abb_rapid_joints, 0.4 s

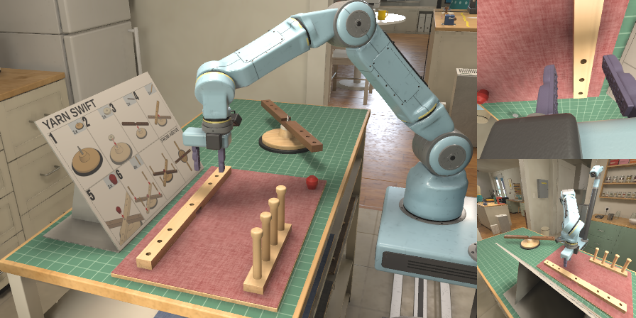R joints -22 35 14 82 -30 76 -81, 545 294 98, 0 0 -100, 99 13 0, 47. Torso joints 454. Base. Camera 152 1213 551, 32 -86 -40, -94 -34 -2
MoveAbsJ [-22.4,34.8,14.2,82.2,-30.3,75.8,-80.7], vmax, fine, tool0;
g_MoveTo 46.8;
Set_torso [453.7];
Set_base [0.0,0.0,0.0];

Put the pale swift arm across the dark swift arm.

MoveAbsJ [-31.0,44.7,12.3,67.6,-32.5,81.1,-71.6], vmax, fine, tool0;
Set_base [0.0,0.1,0.0];
